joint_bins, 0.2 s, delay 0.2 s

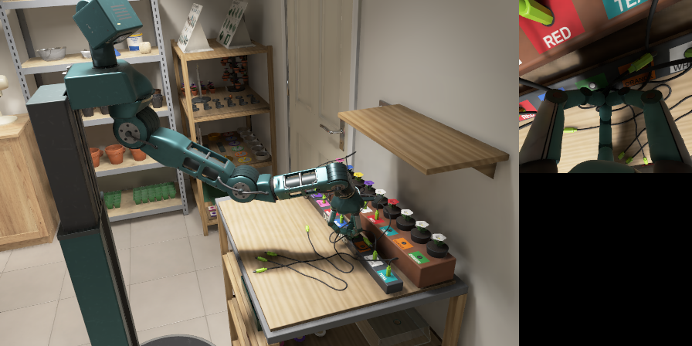R joints 24 53 50 36 -82 117, 654 -188 60, 5 -1 -100, -77 -63 -3, 2, tips 0 -10 137, 8 4 138, -8 5 138. Torso joints 654. Base. Camera 115 -1185 808, 23 87 -43, 96 -28 -5

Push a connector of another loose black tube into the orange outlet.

128 126 133 128 125 130 0 128 128 128 128 128 128 128 128 128 128 128 128 128
